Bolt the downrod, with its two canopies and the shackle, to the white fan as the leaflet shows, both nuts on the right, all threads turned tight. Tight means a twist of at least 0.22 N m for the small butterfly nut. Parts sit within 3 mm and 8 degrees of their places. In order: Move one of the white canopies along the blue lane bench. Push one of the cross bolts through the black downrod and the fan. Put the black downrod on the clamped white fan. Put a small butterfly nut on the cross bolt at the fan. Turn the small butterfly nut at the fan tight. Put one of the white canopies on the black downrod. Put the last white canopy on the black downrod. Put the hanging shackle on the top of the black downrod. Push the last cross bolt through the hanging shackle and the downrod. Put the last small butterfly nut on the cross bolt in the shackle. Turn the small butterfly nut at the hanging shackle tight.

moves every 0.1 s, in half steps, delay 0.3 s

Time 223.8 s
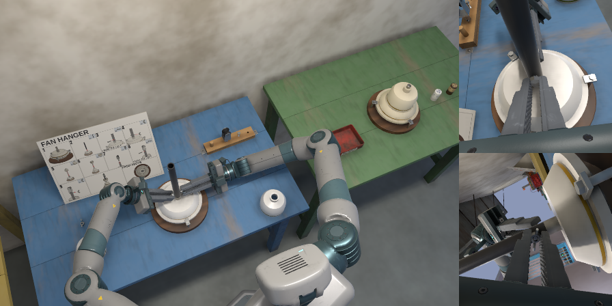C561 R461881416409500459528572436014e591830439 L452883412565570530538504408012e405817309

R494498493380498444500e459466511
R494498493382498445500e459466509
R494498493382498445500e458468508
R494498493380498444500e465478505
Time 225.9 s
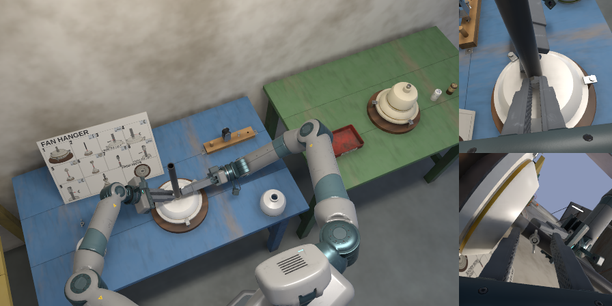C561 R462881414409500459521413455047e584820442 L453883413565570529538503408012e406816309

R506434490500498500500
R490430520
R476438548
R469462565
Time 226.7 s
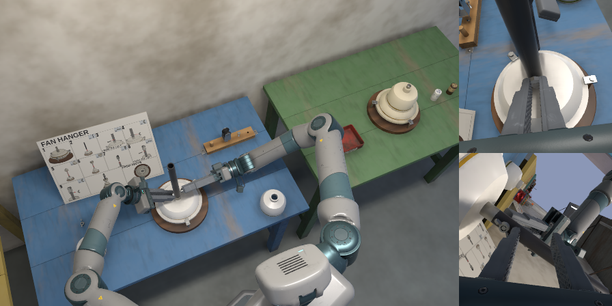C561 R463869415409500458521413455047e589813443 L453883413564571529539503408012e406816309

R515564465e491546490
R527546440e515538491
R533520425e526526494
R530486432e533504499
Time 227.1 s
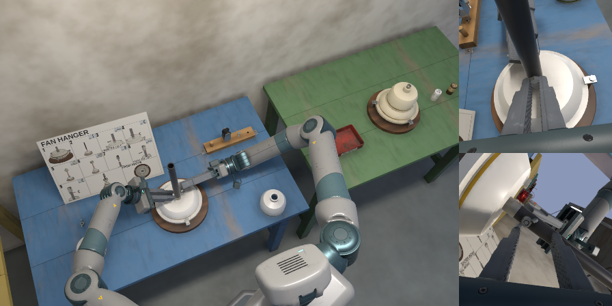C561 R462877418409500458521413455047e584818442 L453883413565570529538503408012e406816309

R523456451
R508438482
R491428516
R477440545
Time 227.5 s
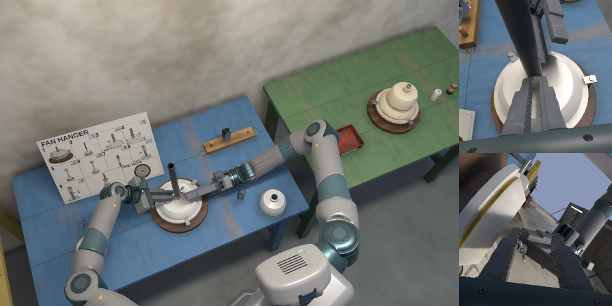C561 R466879408409500459520413455048e590820442 L453883413565570529538503408012e406816309

R469460565
R468488567
R475524555
R486550529e457528495
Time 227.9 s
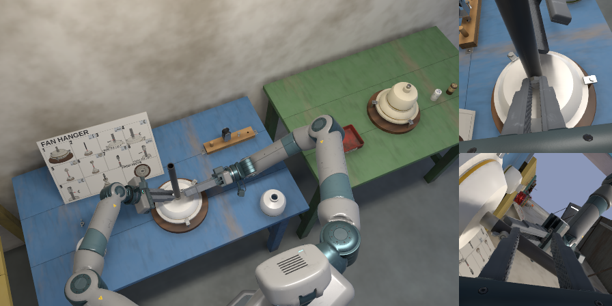C561 R464869412409500458520413455048e590813443 L453883413564570530539503408012e406816309

R501566498e469542491
R514564467
R527552440
R533524427
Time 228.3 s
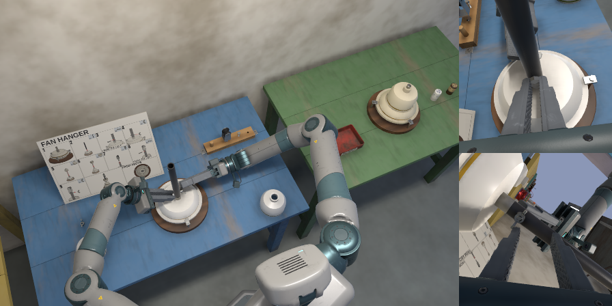C561 R461874419409500458521413455047e584816443 L453883413564571529539503408012e406816309

R533490431
R522458453
R508436480
R494430510
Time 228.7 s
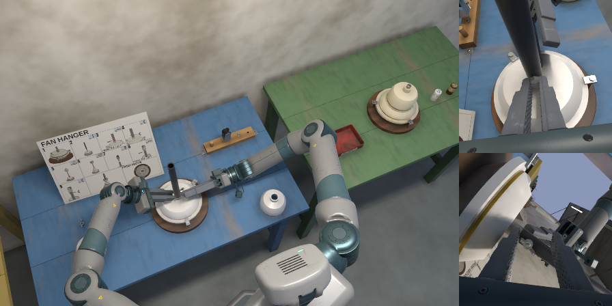C561 R465880410409500459520413455048e588821441 L453883413565570529538503408012e406816309

R479436541e485450511
R471460559e464464509
R467486569e450482505
R474520556e452508500
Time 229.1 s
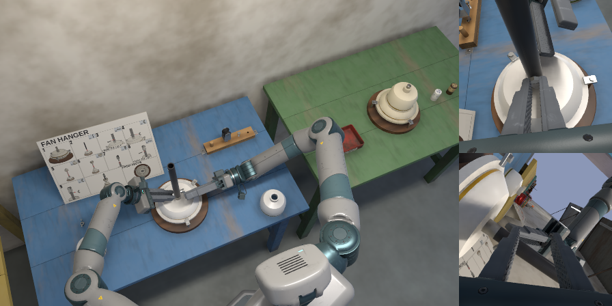C561 R465871409409501458520413455048e591815443 L453883413565570530539503408012e406816309

R484548534e457530495
R499562502e469544491
R513566469
R526550444
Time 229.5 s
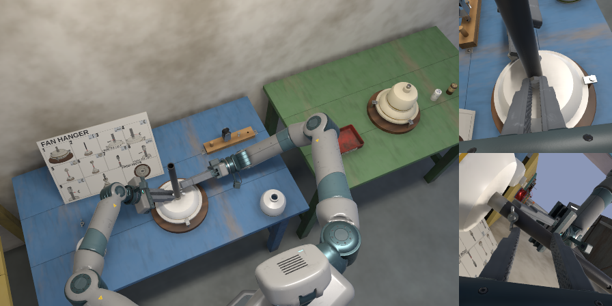C561 R461872418409500458521413455047e585814443 L453883413564571529539503408012e406816309

R533526427
R531494431
R524462447
R512442477
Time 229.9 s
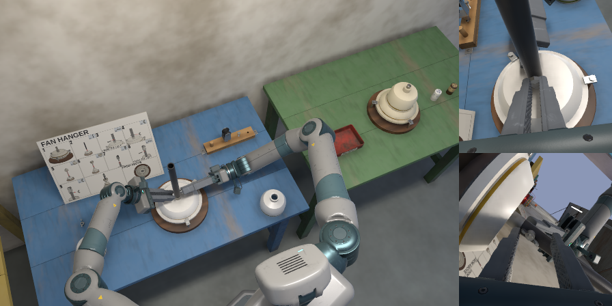C561 R463880413409500458521413455048e586821442 L453883413565570529538503408012e406816309

R495436511
R486446529
R487466527
hold
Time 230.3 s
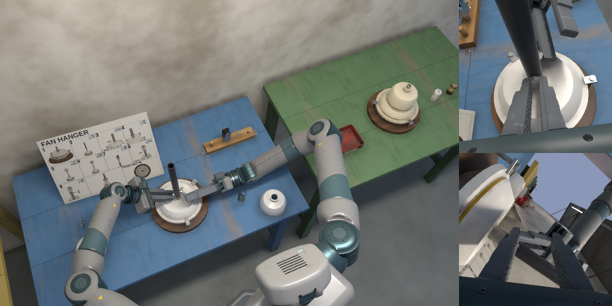C561 R466874407409500459520413455048e591818442 L453883413565570529538503408012e406816309

hold
hold
R499496502
R501496503e491498501
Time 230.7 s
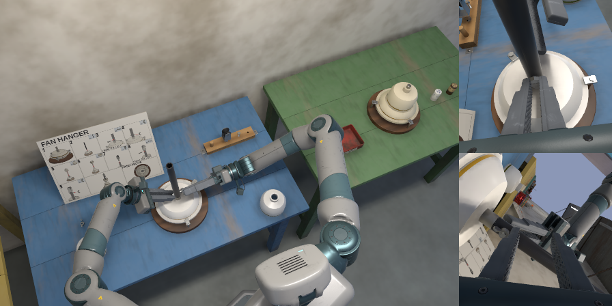C561 R464870410409501458520413455048e590815443 L453883413564570530539503408012e406816309

R516496509e502494501
R528502516507502505500e511496500
R524532521542502520500
R508560523582502538500
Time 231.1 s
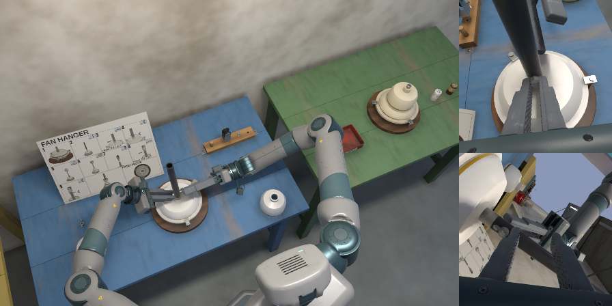C561 R464870411409500458521413455048e590814443 L453883413564571529539503408012e406816309

R490568530615500552500
R481556535629500560500
R487532527632500562500e495554485
R494514508634502562500e512544486
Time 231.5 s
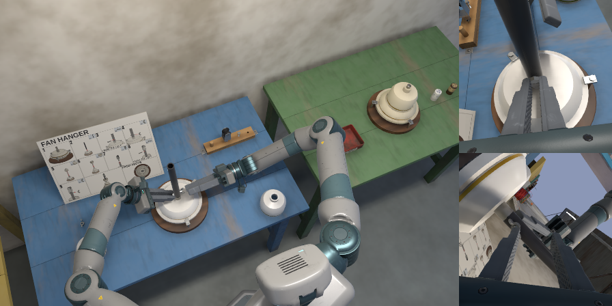C561 R467877415409500459532437429048e592820442 L453883413564571529538503408012e406816309

R502500496634502562500e523536486
R502498494635502561500
R502498496635502561500
R501498498633502560500
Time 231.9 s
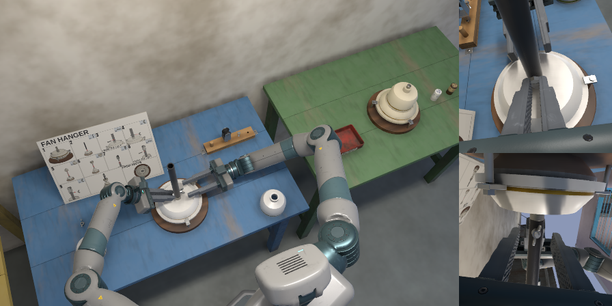C561 R465881418409500458541513410048e593828439 L453883413565571529538503408012e406816309

R503498499632500562500e520540482
R503498499634500562500
R501498498634500562500
R501498498634500562500
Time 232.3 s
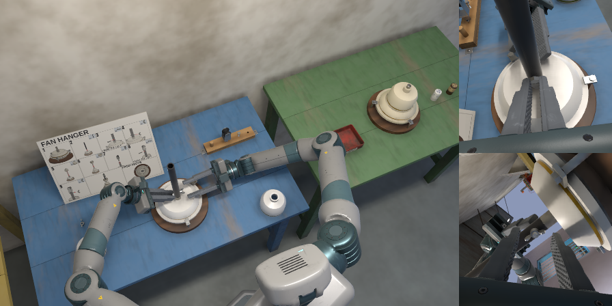C561 R465881418409500459524581447048e598834436 L453883413564571529538503408012e406816309

R501498498632500562500e514540478
R499498497634500562500
R490498494634500562500
R479498489634500562500
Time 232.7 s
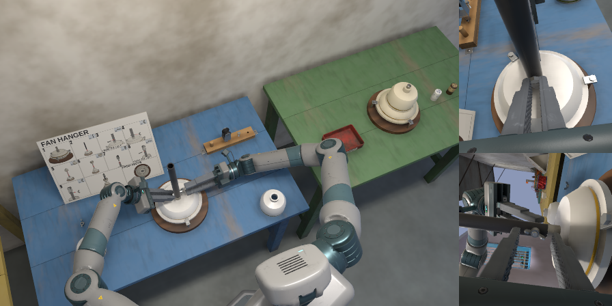C561 R465881418409500459492598517048e601841433 L453883413564571529538503408012e406816309

R473498487632500562500e487550473
R471498486627500559500e485548474
R480498490593500543500e486534481
R492498494553502524460e492520488
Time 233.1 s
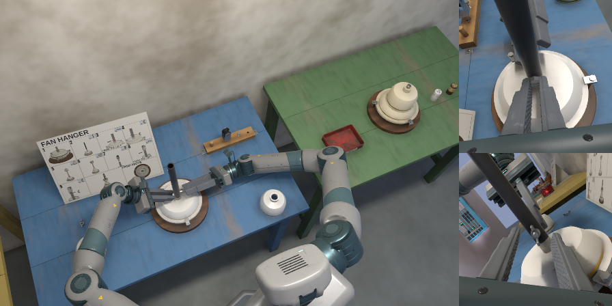C561 R463881417409500459465553577048e601848429 L453883413564571529538503408012e406816309

R499498497520502508460
R501498498506500502460
R501498498500500500485
R501498498493500497500
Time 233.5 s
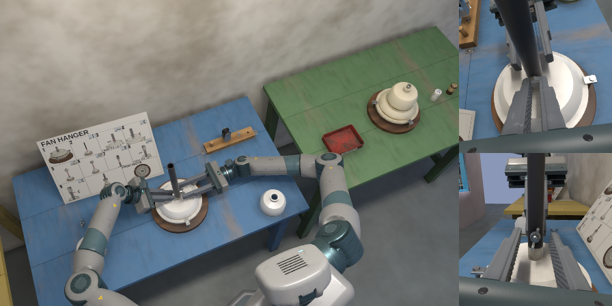C561 R460881416409500459459512591015e600852426 L453883413564571529538503408012e406816309

R501498498458500480500
R501498498418500464500
R501498498385500448500
R501498498369500441500e481458529
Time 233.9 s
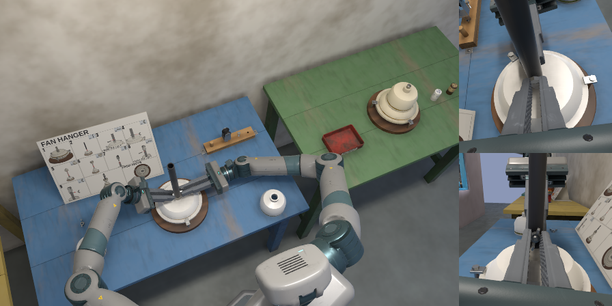C561 R460881416409500459460517590014e600851427 L453883413564571529538503408012e406816309

R501498498366500438500
R501498498364500437500
R501498498364500437500
R501498498366500438500
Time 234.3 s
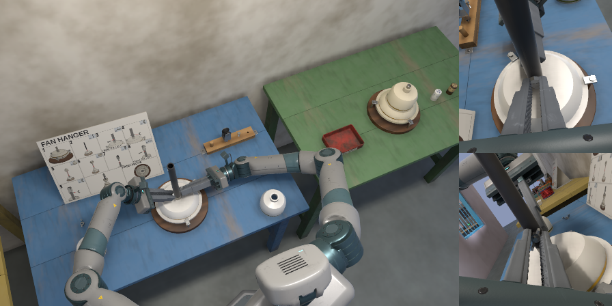C561 R460881415409499459474578557014e599846430 L453883413564571529538503408012e406816309

R501498498379500443500e473458523
R501498498393498449500
R501498498404498454500
R501498498409498458500
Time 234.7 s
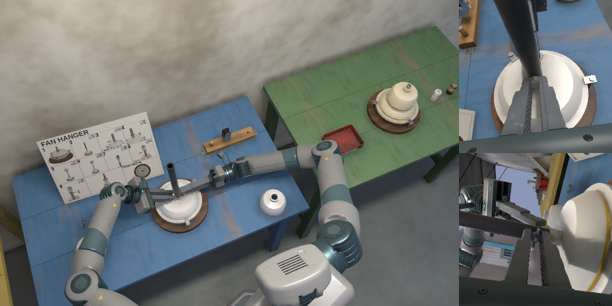C561 R460881415409499459505599487014e596840434 L453883413564571529538503408012e406816309

R501498498411500459500
R501498498411500459500
R499498497411500459500e475470513
R499498497411500459500
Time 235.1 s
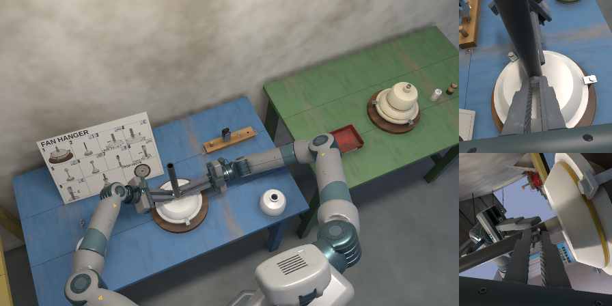C561 R460881416409500459527576440014e593834437 L453883413564571529538503408012e406816309

R499498497411500459500
R498498495411498459500
R500498496409498458500
R498498495404500456500
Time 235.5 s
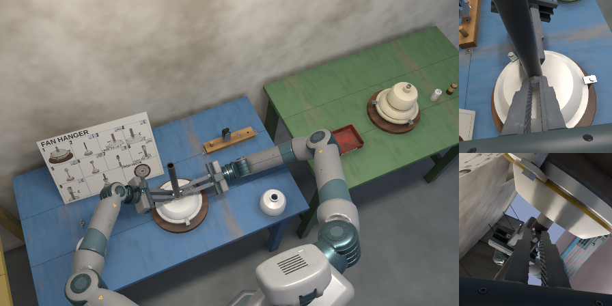C561 R460881416409500459538532413014e591830439 L453883413565571529538503408012e406816309

R497498497404500456500e466472510
R497498497406500456500
R499498497429500468500
hold
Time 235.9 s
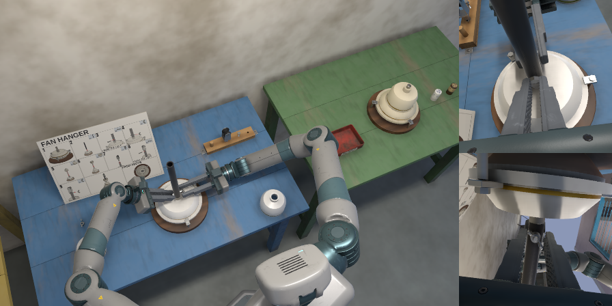C561 R460881416409500459540482410030e588827440 L453883413565571529538503408012e406816309

R499498497
hold
hold
hold
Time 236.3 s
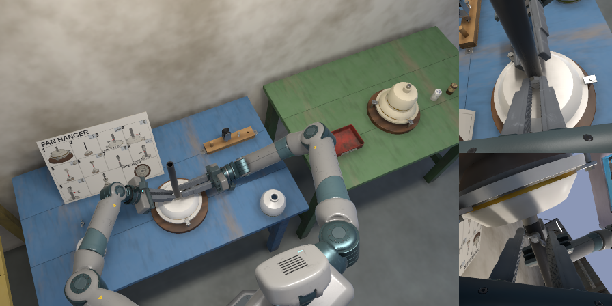C561 R460881416409500459536452420034e586824441 L453883413564571529538503408012e406816309

L501498498500500500500
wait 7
R499498497496500498512 L501498498500500500516
hold
hold
hold
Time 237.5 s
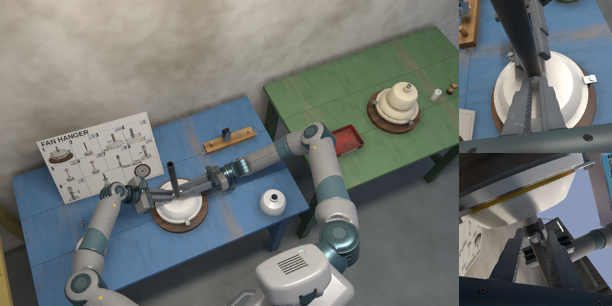C561 R460881416409500459536451420038e585824441 L453883413564571529538503408017e406816309

R505498498 L498496495
R519498506 L490486492
R537496515503500499500 L479474487
R554492531510500502500 L464456476
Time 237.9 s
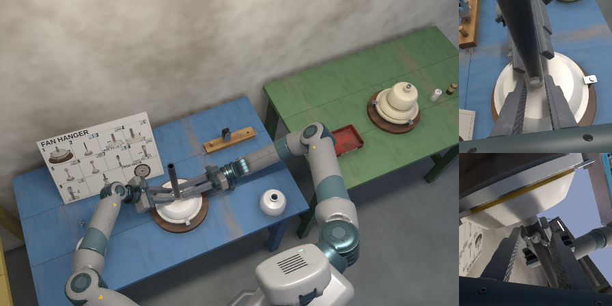C561 R460881416409500459536450421045e585824441 L453883413564571529538503408028e406816309

R561486545522498505500 L460452460
R547478554544498510500 L479468424500506500500
R527474559566496514500 L507494388500510500500
R509474551579496518500e514460508 L536518361498514499500
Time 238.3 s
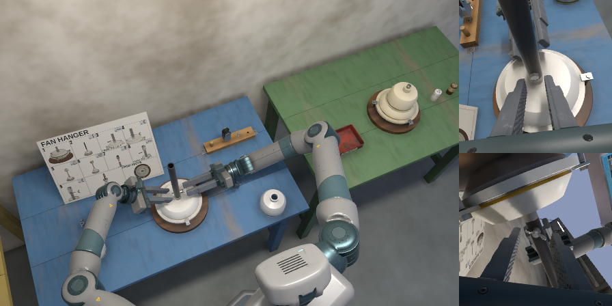C561 R467880420409501459536453419045e591822441 L448878410564571529538503408028e403813306

R502476546587494519500 L553526351498514499500e463506396
R502480538587492519500 L562524350498514499500e469502403
R502482536587488519500 L570520352498512499500e473500402
R502484531587486519500 L574516353498510499500e478500406
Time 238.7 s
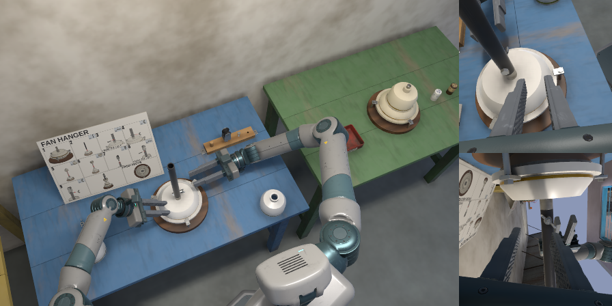C561 R470877429409509459540490409045e595815442 L451879391566571525533503406028e396813291

R501486529587484519500 L575510360e483502411
R499488528587482519500 L569504381499506497500e487496427
R502488527586480516500 L555500408e492496447
R503490525586478516500 L536498444e496498472
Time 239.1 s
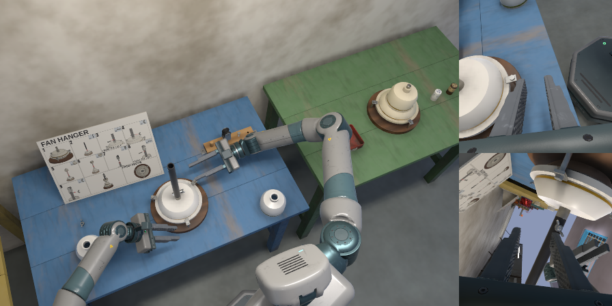C561 R471874434411519460545538419045e597810443 L462882368567571521528503404028e392812275

R503490525586476518500 Le499504487
R502492522584474517500
R502490522584472517500
R502490520582468517500
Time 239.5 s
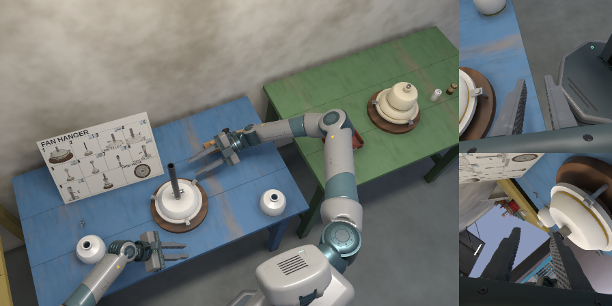C561 R471873439413530461547574452045e598806443 L469882357567571521527502404028e391811268

R503490519583466515500
R503490519583464515500
R503490519581462514500
R503492519580460516500
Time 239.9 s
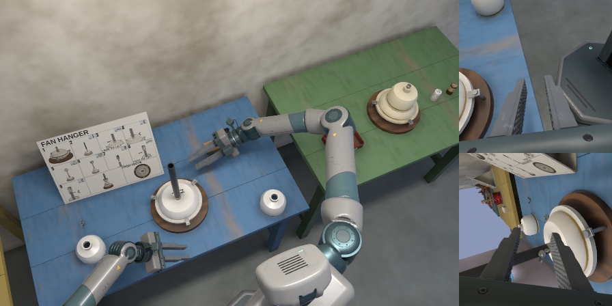C561 R471872442416540463543590498045e598803444 L469882357568571520526502404028e391812267

R503492519578458515500
R504492517576456514500
R502492516577454513500
R502492516575452512500e477474503
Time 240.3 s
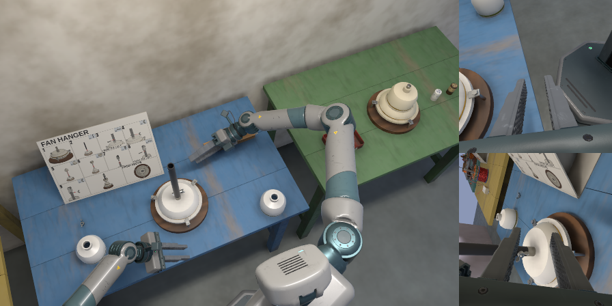C561 R472871446420549465531583546045e598799444 L469882357568571520526502404028e391812267

R502492516575450512500
R505494515573448511500
R505494515572448510500
R505494515570446509500
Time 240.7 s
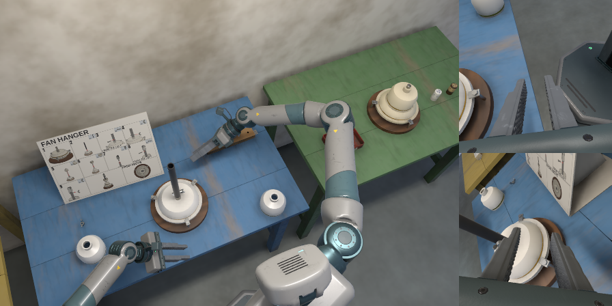C561 R472870448425558468509557582045e596795444 L469882357568571520526502404028e391812268

R505492515568446509500
R503492514558450507500
R504494510547458507500
R502496505529474503500
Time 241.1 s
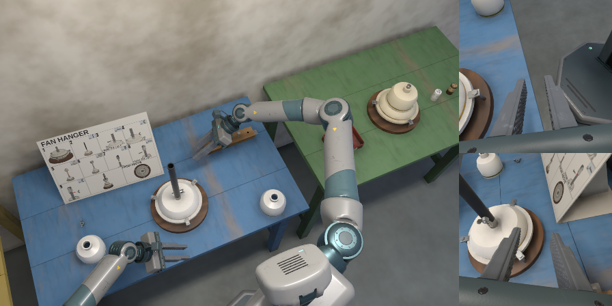C561 R473869451431566471480521596045e594792445 L469882357568571520526502404028e391812268

hold
hold
hold
hold
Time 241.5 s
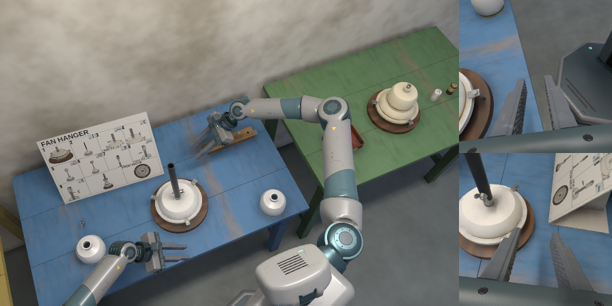C561 R473869453434570473462501592045e593791445 L469882357568571520526502404028e391812268

hold
hold
L499500497
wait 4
B500496500
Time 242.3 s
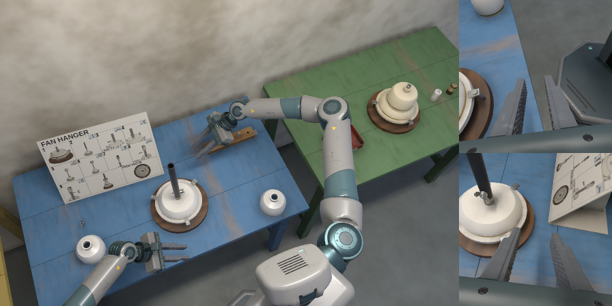C561 R473869453435570473462500592045e593791445 L469882357568571520526502404028e391812267

B501486501
L503498499 B502472501
B502458502
B502447502
B503439503
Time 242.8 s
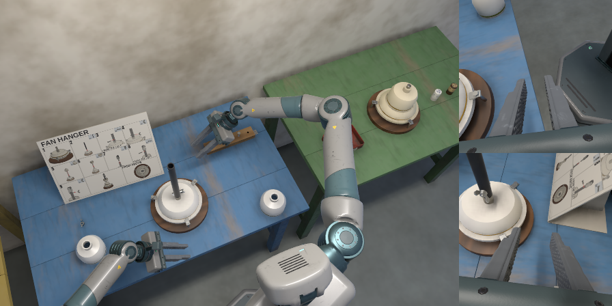C561 R475868455435571473462500592045e596791449 L471882359568570521527502404028e395812271

B504435503
B504435503
B503438503
B503445503
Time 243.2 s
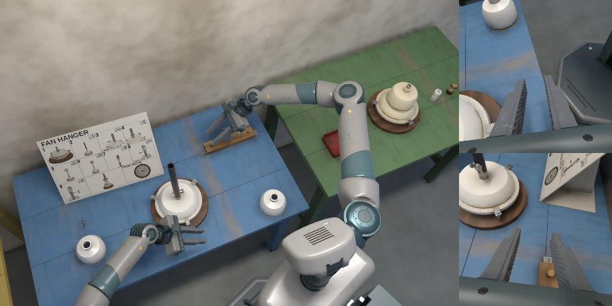C561 R492869473435570472461500592045e612791466 L489882377568571521527502404028e411812287

B502455502
B502467501
L496498494500500500500 B501482501
hold
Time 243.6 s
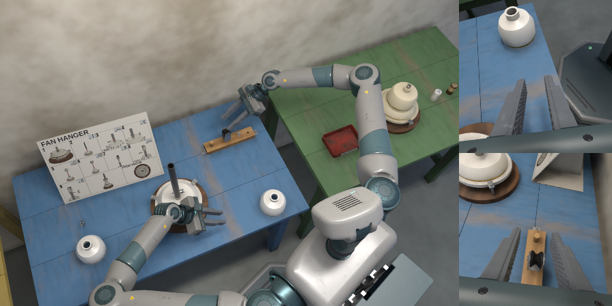C561 R507869489435570471460500592045e626791483 L504882393567571521528502404028e427812302

hold
hold
hold
hold
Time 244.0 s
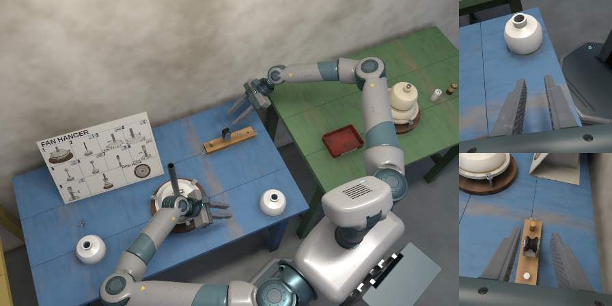C561 R509869492435571471460500592045e629791486 L506882396567571521528502404028e430811305

hold
R501498498
hold
hold
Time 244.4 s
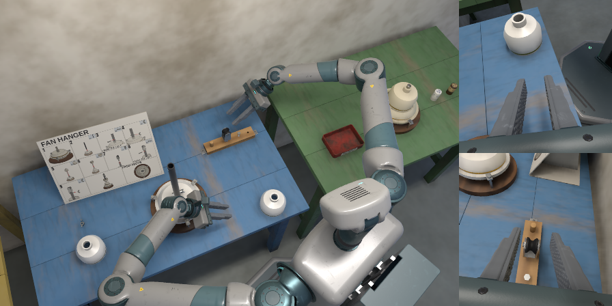C561 R509869492435570471460500592045e629791486 L507882396567571521528502404028e430811305

hold
hold
L525504508500498500521
L550510521500494500540
L585518535500492500540
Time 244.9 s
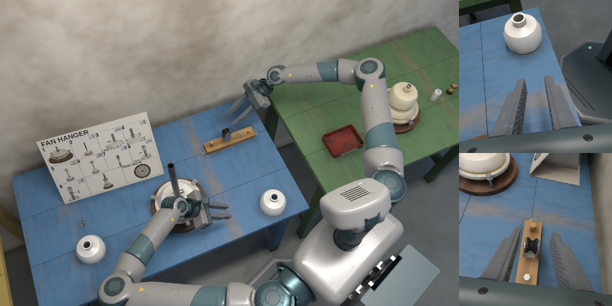C561 R509869492435570471460500592045e629791486 L507882396567571521528502404028e430811305

L606522546498488499540
L627526555498486499540e525514612
L637528557498486499523e533516624
L627526553501486498500e537514619
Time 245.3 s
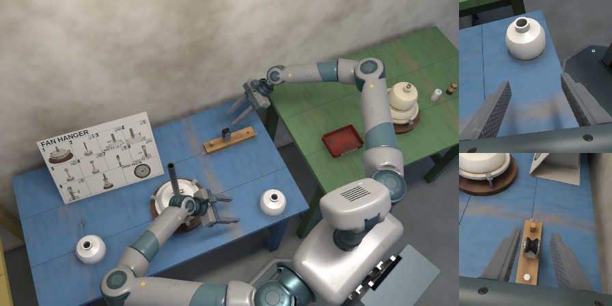C561 R509869492435571472460500592045e629791486 L517884400566571523532501405105e432813313

L608520543501488498500
L569512527
L536504513
hold
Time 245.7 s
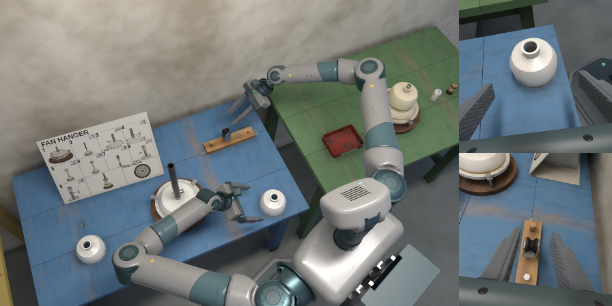C561 R509869492435570471460500592045e629791486 L537889409565571527539500408128e437815332

hold
hold
hold
L506506500
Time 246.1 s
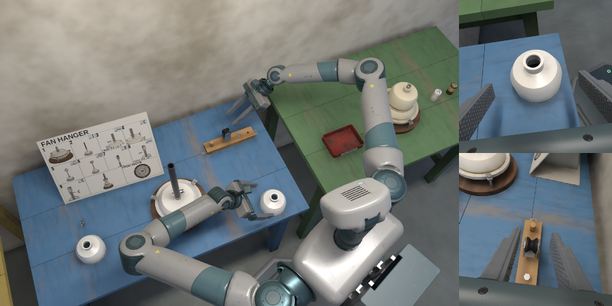C561 R509869492435570471460500592045e629791486 L541890411565571529540500408128e439816336

L512516503
L523530507
L530542510
L536550513
L540554514
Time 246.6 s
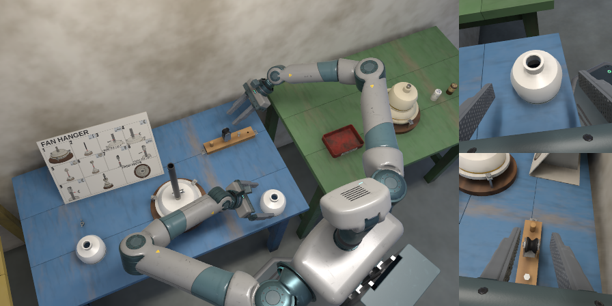C561 R509869492435570471460500592045e629791486 L542891412565571528540500408128e440818337

L538554514
L536552513e532540533
L532548511
L530542510
